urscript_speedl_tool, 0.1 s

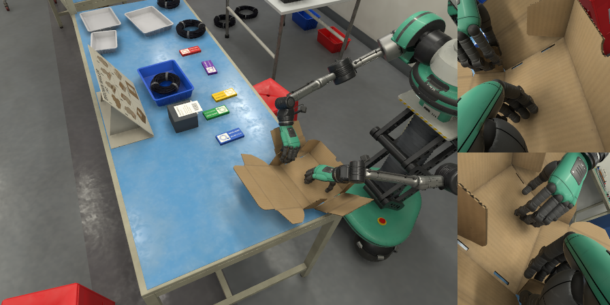R 248 994 829, -23 96 -17, 48 -4 -88, 16, tips 15 31 124, 21 61 126, 4 63 125, -13 65 121, -28 64 110. L 377 1027 717, -1 100 0, 68 1 -73, 56, tips 15 -11 124, 21 -82 125, 4 -82 125, -12 -84 122, -28 -86 109. Base. Camera 1794, 1 76 65, 100 -1 0

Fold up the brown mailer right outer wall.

speedl(in_tool([0.000, 0.000, 0.000, 0.00, 0.00, 0.00]), a=5) # right
rq_move(235) # right
set_thumb([0.001, 0.016, 0.001]) # right
set_index([0.000, -0.017, 0.002]) # right
set_middle([0.000, -0.016, 0.000]) # right
set_ring([0.000, -0.014, 0.000]) # right
set_little([0.000, -0.021, 0.000]) # right
speedl(in_tool([0.000, 0.000, 0.000, 0.00, 0.00, 0.00]), a=5) # left
rq_move(108) # left
set_thumb([0.000, 0.000, 0.000]) # left
set_index([0.000, 0.000, 0.000]) # left
set_middle([0.000, 0.000, 0.000]) # left
set_ring([0.000, 0.000, 0.000]) # left
set_little([0.000, 0.000, 0.000]) # left
set_base([0.000, 0.000, 0.00])
